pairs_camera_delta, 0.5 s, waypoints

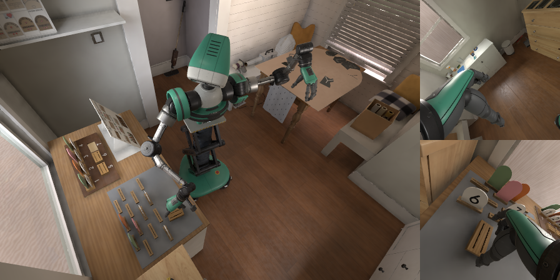R -207 424 1185, -4 60 80, -89 35 -30, 72, tips 15 -12 123, 15 106 123, 6 43 74, -10 40 66, -21 39 59. L 494 -260 1097, -6 61 79, -45 -72 52, 96, tips 15 12 123, 21 -106 124, 4 -106 125, -13 -107 122, -28 -104 102. Base. Camera 1268, 6 -61 -79

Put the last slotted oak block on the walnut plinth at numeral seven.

R: position x=-2 y=+21 z=+25 rotation rx=-0.2 ry=-0.7 rz=+0.6 grip=-1 thumb thumb_x=+0 thumb_y=+0 thumb_z=+0 middle middle_x=+0 middle_y=+0 middle_z=+0 ring ring_x=+0 ring_y=+0 ring_z=+0 little little_x=-1 little_y=+0 little_z=+0 | L: position x=+0 y=+0 z=+0 | base forward=+0 left=+0 turn_left=+0.0
